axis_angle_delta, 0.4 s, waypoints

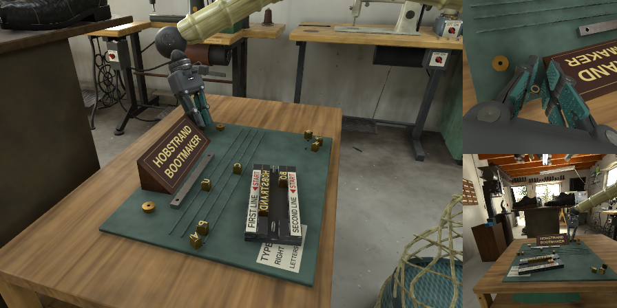R 877 -54 57, -43 27 -86, 53 85 1, 17. Base. Camera 585 728 432, 22 -84 -50, -97 -25 0

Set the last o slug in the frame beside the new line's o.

position: 0.1 -0.1 0.6; rotation: -0.67 0.10 -0.73 1.2; gripper: 1.2
base: 0.0 0.0 0.0
